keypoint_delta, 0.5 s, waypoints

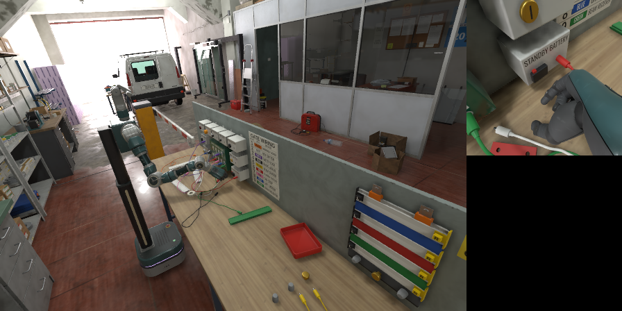R -162 832 1400, 19 80 57, 87 13 -47, 17, tips 15 25 124, 15 70 126, 6 44 74, -10 40 66, -22 39 60. Base. Camera 1763, -5 44 90, 99 11 0

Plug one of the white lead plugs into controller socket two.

R493523528523506485500499497t500507499i501492498m500500499r500500500l501500499 B500500500
